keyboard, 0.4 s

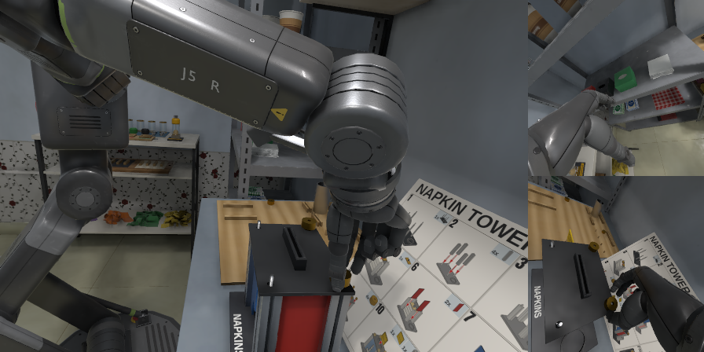R 122 209 306, 0 100 0, 60 0 80, 33, tips 12 21 124, 24 69 125, 6 69 125, -10 40 66, -21 39 59. L -325 -2 1277, 0 100 0, -89 0 -46, 96, tips 15 12 123, 21 -106 124, 4 -106 125, -13 -107 122, -28 -104 102. Base. Camera 399, 3 30 95, 100 -9 0

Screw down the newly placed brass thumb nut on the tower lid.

R> a4 s7 q3 x3 thumb 1 1 0 L> w1
